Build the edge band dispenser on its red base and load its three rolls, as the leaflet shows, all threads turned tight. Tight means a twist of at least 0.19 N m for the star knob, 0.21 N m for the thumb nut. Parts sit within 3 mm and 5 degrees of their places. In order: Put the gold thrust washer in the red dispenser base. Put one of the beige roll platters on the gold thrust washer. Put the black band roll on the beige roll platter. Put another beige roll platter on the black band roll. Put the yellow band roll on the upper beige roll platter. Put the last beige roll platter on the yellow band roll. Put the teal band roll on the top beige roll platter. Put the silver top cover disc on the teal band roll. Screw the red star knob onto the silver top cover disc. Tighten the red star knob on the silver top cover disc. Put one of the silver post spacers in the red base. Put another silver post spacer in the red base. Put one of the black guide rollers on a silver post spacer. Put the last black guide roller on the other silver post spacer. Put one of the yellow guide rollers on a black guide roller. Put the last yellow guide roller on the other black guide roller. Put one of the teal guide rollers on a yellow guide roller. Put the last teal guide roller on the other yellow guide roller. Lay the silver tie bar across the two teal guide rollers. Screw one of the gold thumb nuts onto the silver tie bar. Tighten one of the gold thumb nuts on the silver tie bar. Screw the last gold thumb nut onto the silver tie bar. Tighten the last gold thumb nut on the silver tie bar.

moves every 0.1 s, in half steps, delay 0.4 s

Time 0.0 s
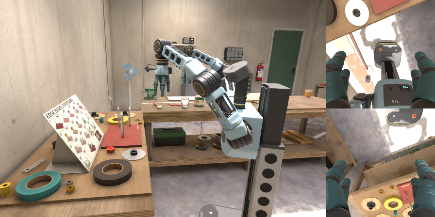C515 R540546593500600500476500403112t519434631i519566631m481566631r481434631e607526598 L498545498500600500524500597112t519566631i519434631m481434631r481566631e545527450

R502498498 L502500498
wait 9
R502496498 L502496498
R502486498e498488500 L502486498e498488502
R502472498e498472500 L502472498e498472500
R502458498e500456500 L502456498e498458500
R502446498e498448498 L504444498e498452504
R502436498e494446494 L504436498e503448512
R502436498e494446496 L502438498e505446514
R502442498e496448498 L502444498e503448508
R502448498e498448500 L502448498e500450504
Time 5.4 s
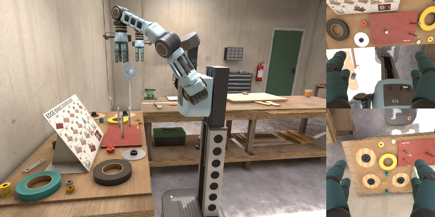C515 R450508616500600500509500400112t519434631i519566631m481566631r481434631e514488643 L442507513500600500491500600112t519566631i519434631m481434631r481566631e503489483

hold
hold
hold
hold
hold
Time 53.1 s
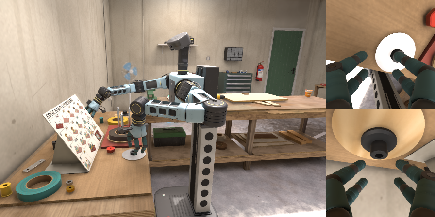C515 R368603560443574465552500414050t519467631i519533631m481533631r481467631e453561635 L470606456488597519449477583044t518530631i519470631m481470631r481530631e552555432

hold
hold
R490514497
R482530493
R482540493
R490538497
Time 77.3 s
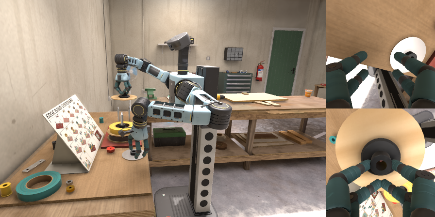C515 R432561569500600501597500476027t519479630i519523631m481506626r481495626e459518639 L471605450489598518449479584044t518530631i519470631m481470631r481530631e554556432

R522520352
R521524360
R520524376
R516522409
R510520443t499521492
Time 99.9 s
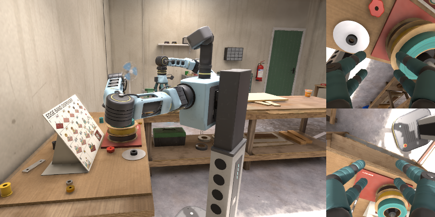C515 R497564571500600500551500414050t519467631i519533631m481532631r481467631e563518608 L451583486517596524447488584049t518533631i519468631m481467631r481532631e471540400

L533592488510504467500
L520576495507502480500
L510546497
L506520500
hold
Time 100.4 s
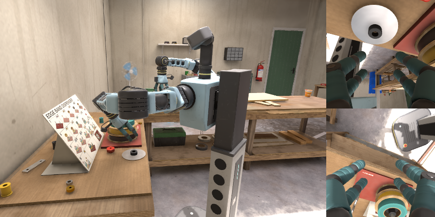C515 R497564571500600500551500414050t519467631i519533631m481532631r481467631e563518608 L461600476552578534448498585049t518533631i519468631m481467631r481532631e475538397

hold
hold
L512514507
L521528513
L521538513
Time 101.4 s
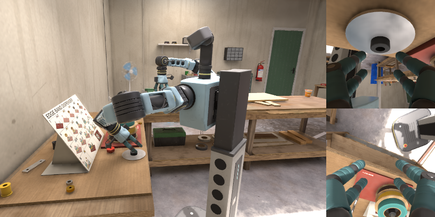C515 R497564571500600500551500414050t519467631i519533631m481532631r481467631e563518608 L465613477557574535448500586049t518533631i519468631m481467631r481532631e472541399

hold
L500498500t500488501i500512500m500512500r500489501
hold
L500498500t500488500i500512500m500513500r500488500
Lt500497499i500505499m500505499r500495499
Lt500491496i500516494m500514495r500486495
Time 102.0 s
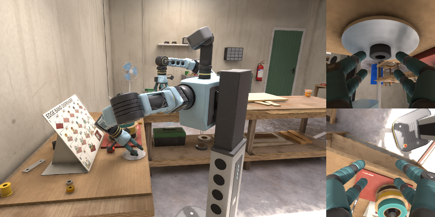C515 R497564571500600500551500414050t519467631i519533631m481532631r481467631e563518608 L465615477557574535448500585044t518530631i519470631m481469631r481531631e471542400

Lt500483493i500528488m500524489r500477490
Lt500480491i500532484m500526486r500475487
L502494500t500478491i500533484m500520489r500480490
L502476500t500478492i500534484m500514493r500486493
L502450500t500478492
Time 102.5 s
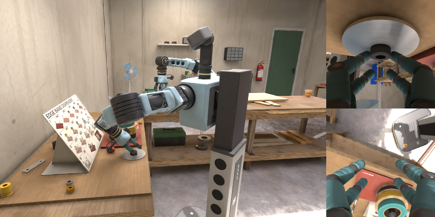C515 R497564571500600500551500414050t519467631i519533631m481532631r481467631e563518608 L465615477557574535448500585028t518522631i519478631m481490627r481511627e471542400

L496414502
L489386509
L475370522
L464366538
L452372557500502498500
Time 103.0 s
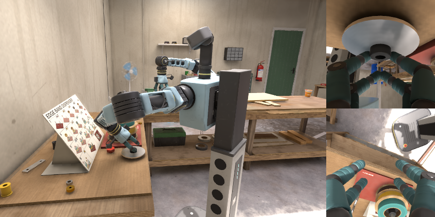C515 R497564571500600500551500414050t519467631i519533631m481532631r481467631e563518608 L464608477557574535448500585027t518521630i519478631m481495626r481506626e473540398

L447380576
L446390590
L450402601e407548606
L457424609e415532618
L461450617
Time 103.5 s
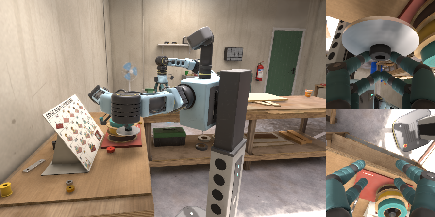C515 R497564571500600500551500414050t519467631i519533631m481532631r481467631e563518608 L456580486557575534449500586027t518521630i519478631m481495626r481506626e466544404

L466478620
L472500618
L480514593
L490518561
L496512530
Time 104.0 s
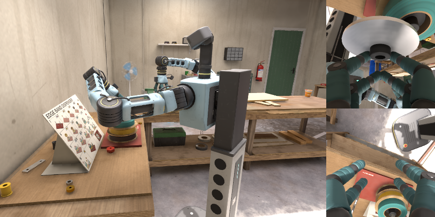C515 R497564571500600500551500414050t519467631i519533631m481532631r481467631e563518608 L445565510558574534449501586027t518521630i519478631m481495626r481506626e449552429

hold
hold
hold
hold
L504516500
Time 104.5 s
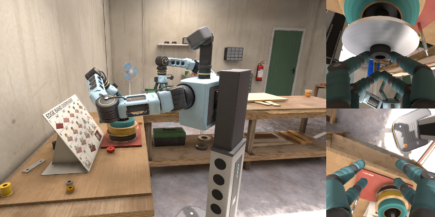C515 R497564571500600500551500414050t519467631i519533631m481532631r481467631e564518608 L442568523558574534449501586027t518521630i519478631m481495626r481506626e445553441

L506532500
L506546500
L504548500
L502548500
L502540500
L502526500
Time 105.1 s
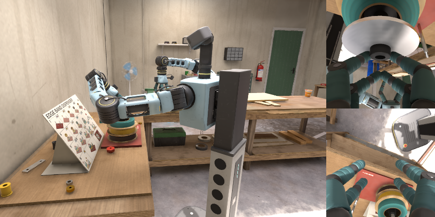C515 R497564571500600500551500414050t519467631i519533631m481532631r481467631e564518608 L442572523558574534449500586027t518521630i519478631m481495626r481506626e446555440

hold
L504502500
Lt500479492i500535483m500514492
hold
Lt500484494i500527488m500511494r500489494
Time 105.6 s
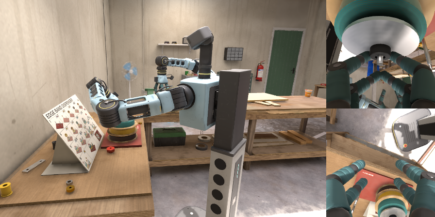C515 R497564571500600500551500414050t519467631i519533631m481532631r481467631e564518608 L442581523558574534449500586027t519521630i519478631m481495626r481506626e446558439

Lt500494498i500510497m500504498r500496498
Lt500501500i500499500m500499500r500501500
Lt500503500i500497500m500497500r500503500
Lt500505500i500495500m500495500r500505500
Lt500513500i500488499m500480503r500519503
L502500500t500510500i500491499m500478504r500521504
Lt500505501i500495500m500481504r500518504
Lm500488502r500511502
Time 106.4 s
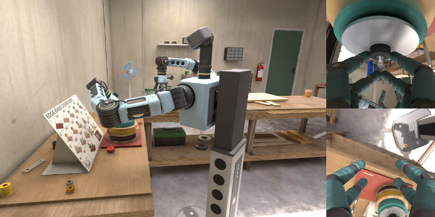C515 R497564571500600500551500414050t519467631i519533631m481532631r481467631e564518608 L442581523558574534449500586032t519523631i519475631m481493626r481509626e446558438

Li500501500
hold
Lr500502500
hold
hold
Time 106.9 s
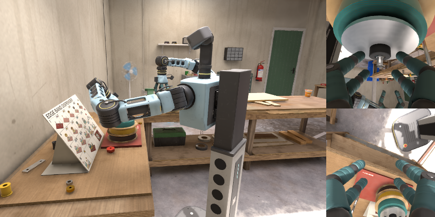C515 R497564571500600500551500414050t519467631i519533631m481532631r481467631e564518608 L442581523558574534449500586051t519533631i519466631m481470630r481530631e446558438

L502496498
L493480492
L483464487
L475454484
L474454478
L480472463498508502500
L486492445497518508500
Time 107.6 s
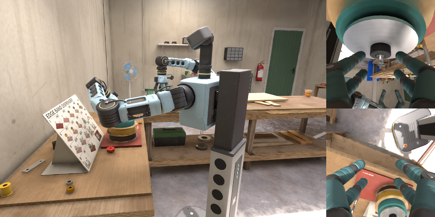C515 R497564571500600500551500414050t519467631i519533631m481532631r481467631e564518608 L441578522558574534448500586050t519533632i519467631m481468631r481533631e446557439

L489510423493542516500
L490518408492566527500e499472490
L492520404490584533500e501460486
L494518406494592536500e504446474
L496524414498592538500e510458463
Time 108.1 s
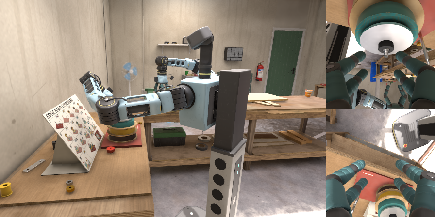C515 R497564571500600500551500414050t519467631i519533631m481532631r481467631e564518608 L436574512557577527458500591050t519533632i519467631m481468631r481533631e446554437

L501534420504594538500e519476453
L504550432508592538500
L504562442514592535500
L505574452520592533500
L505582460524592529500
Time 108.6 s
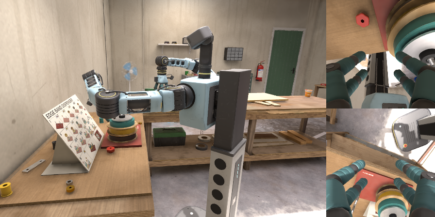C515 R497564571500600500551500414050t519467631i519533631m481532631r481467631e564518608 L434580492539592492523499597050t519533632i519467631m481468631r481533631e448545430

L508590463526588524500
L506592468527582520500
L506582476523562513500
L505564484514540507500
L503538492508518503500
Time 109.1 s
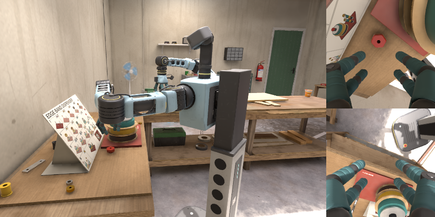C515 R497564571500600500551500414050t519467631i519533631m481532631r481467631e564518608 L433597481508599490581500559050t519533632i519467631m481468631r481533631e456547415

hold
L502504500
L502498500500500500500
L502498500
L502500500
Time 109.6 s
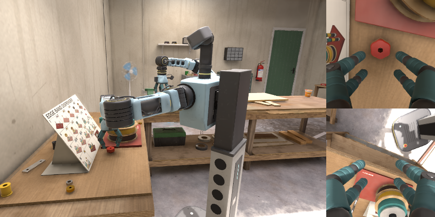C515 R497564571500600500551500414050t519467631i519533631m481532631r481467631e563518608 L434610477500600500595500532050t519533632i519467631m481468631r481533631e463547407

L504516500
L504532500
L504538500
L504534500
L502520500
hold
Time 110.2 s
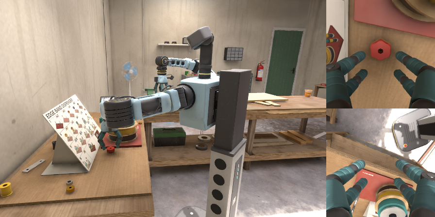C515 R497564571500600500551500414050t519467631i519533631m481532631r481467631e563518608 L434613477500600500595500532050t519533632i519467631m481468631r481533631e463548407

L502502500
hold
hold
Lt500494499i500506500m500506500r500494500
Lt500488499i500512500m500512500r500488500
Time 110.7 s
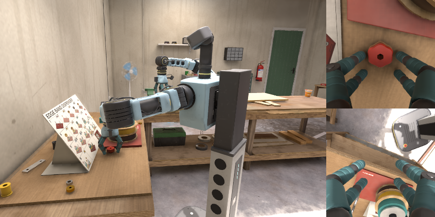C515 R497564571500600500551500414050t519467631i519533631m481532631r481467631e563518608 L434618477500600500595500532050t519533632i519467631m481468631r481533631e462548407

Lt500488499i500512500
Lt500498500i500503500m500503500r500497500
Lt500493498i500513496m500511497r500489497
Lt500485494i500525490m500521491r500478491
Lt500479492i500531486m500528487r500472487
Li500530487m500520490r500480490
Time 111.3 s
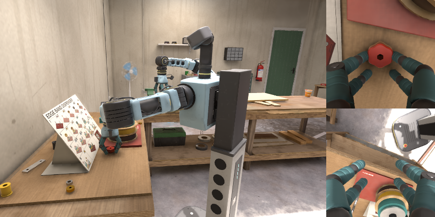C515 R497564571500600500551500414050t519467631i519533631m481532631r481467631e563518608 L434618477500600500595500532033t519524631i519474631m481478631r481523631e462548407

L504498500t500478492i500533485m500513494r500488494
hold
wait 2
L502494500
L502478500
L502456500500496500500
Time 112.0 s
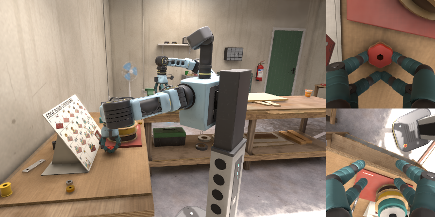C515 R497564571500600500551500414050t519467631i519533631m481532631r481467631e563518608 L434618477500600500595500532030t519522630i519476631m481495625r481506625e462548407

L502438502500470500500
L502428504500442500500
L502426506500418500500
L503428508500406500500
L503434510498402500500
L501438514498402500500
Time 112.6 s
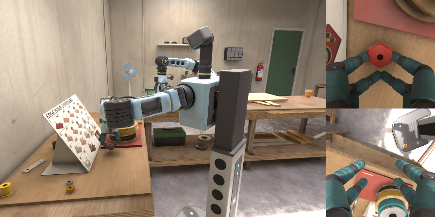C515 R497564571500600500551500414050t519467631i519533631m481532631r481467631e563518608 L434610477500600500591500541030t519522630i519476631m481495625r481506625e463547407

L501442518500402500500
L501446520500402500500
L502452526500402500500
Re498500498 L502458530498402500500e474494532
L500462536500402500500
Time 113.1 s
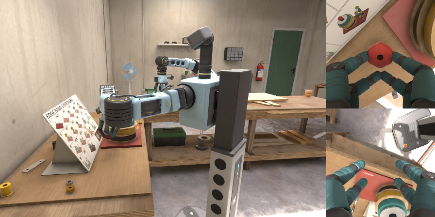C515 R497564571500600500551500414050t519467631i519533631m481532631r481467631e563518608 L434595479500600500541500591030t519522630i519476631m481495625r481506625e461546409

L501466540500400500500
L501472542500400500500
L501474544500402500500
L499476544500402500500
L499476544500402500500
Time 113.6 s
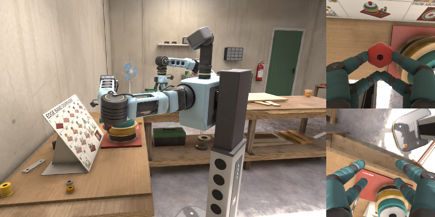C515 R497564571500600500551500414050t519467631i519533631m481532631r481467631e564518608 L433585486500600500468500595030t519522630i519476631m481495625r481506625e456545415

L499474542500402500500
L499472542500402500500
L499472542500400502500e481486545
L499472542500400502500e483486543
L499470544500402500500e483480549
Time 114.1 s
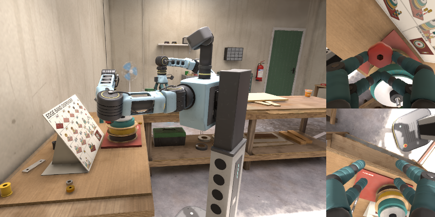C515 R497564571500600500551500414050t519467631i519533631m481532631r481467631e564518608 L433580495501600500411501546030t519522630i519476631m481495625r481506625e450545425

L497470544500402500500
L495470546500402500500
L495470550500402500500e489478549
L494472555500402500500e492466555
L494476557500402502500e495458552
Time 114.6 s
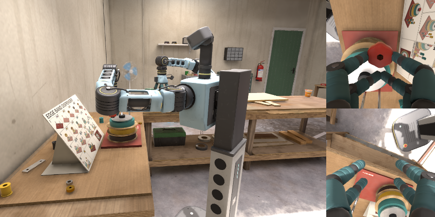C515 R497564571500600500551500414050t519467631i519533631m481532631r481467631e564518608 L432574505500600500404500473030t519522630i519476631m481495625r481506625e446541435

L492482555500410502500e497464552
L493492553502422502500e497478550
L494508538502440502500e498492534
L497522522502456502500
L499520508500476500500
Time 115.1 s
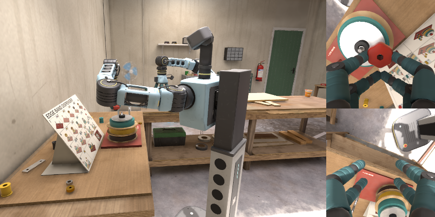C515 R497564571500600500551500414050t519467631i519533631m481532631r481467631e564518608 L430568517501600500449500414030t519522630i519476631m481495625r481506625e445534446

L502510502500490500500
hold
hold
hold
L518502497
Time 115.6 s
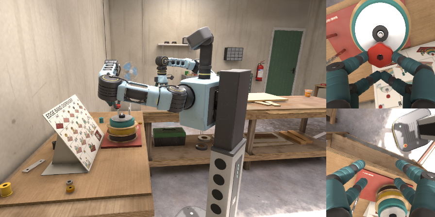C515 R497564571500600500551500414050t519467631i519533631m481532631r481467631e564518608 L428571523500600500484500401030t519522630i519476631m481495625r481506625e444534451

L532506494
L540512491
L536516492
L524512494
hold
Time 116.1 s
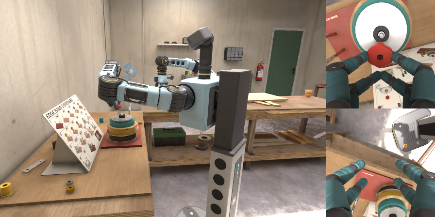C515 R497564571500600500551500414050t519467631i519533631m481532631r481467631e564518608 L430571523500600500484500401030t519522630i519476631m481495625r481506625e444534450

L506500500
hold
hold
L502504498
L502512500
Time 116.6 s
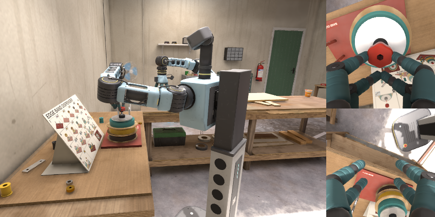C515 R497564571500600500551500414050t519467631i519533631m481532631r481467631e564518608 L435574522500600500484500401030t519522630i519476631m481495625r481506625e444535448

L502518500
L502518500
L502514500
hold
hold
L504502506500526500500
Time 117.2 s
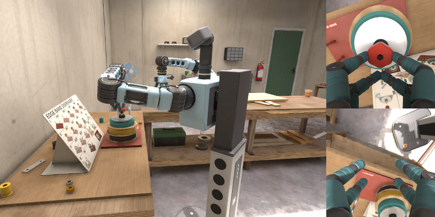C515 R497564571500600500551500414050t519467631i519533631m481532631r481467631e564518608 L435576522500600500484500401030t519522630i519476631m481495625r481506625e444536447

L507502510500558500500
L509500513500592500500
L513500517500614500500
L517500515500628500500
L521502513500634500500
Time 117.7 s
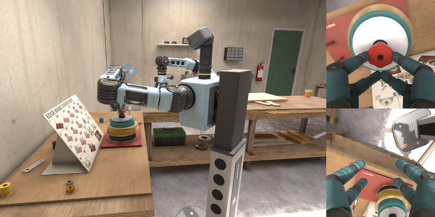C515 R497564571500600500551500414050t519467631i519533631m481532631r481467631e564518608 L435577522500600500476500403030t519522630i519476630m481495625r481506625e444537448

L523502511500634500500e499502512
L524500506502634500500e500498504
L524500500502634500500
L524500496502634500500
L524502492500634500500
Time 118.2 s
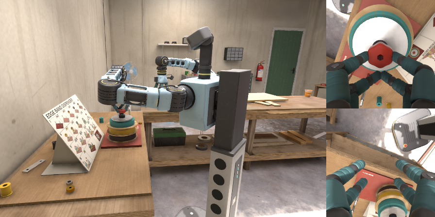C515 R497564571500600500551500414050t519467631i519533631m481532631r481467631e564518608 L438577525501600500409500458030t519522630i519476630m481495625r481506625e444538451

L521502489500636500500
L517500485500636500500
L515500481502634500500
L509502479502634500500
L505502480500634500500
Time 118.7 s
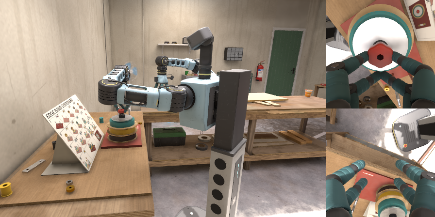C515 R497564571500600500551500414050t519467631i519533631m481532631r481467631e564518608 L442577525500600500417501555030t519522630i519476631m481495625r481506625e444538450

L501502478500634500500e501504484
Re496502502 L497500480500634500500e505502482
L493500480500632500500e503500482
L489502483500632500500
L485500487500634500500
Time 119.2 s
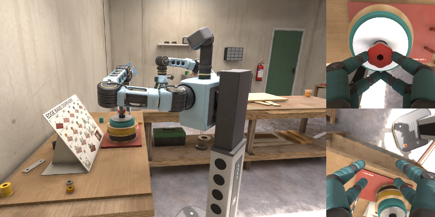C515 R497564571500600500551500414050t519467631i519533631m481532631r481467631e564518608 L445577521500600500505500600030t519522630i519476631m481495625r481506625e444540447

L483500489500634498500
L482502495500634498500
L480502499500634500500
L480500503500634500500
L482500507500632500500
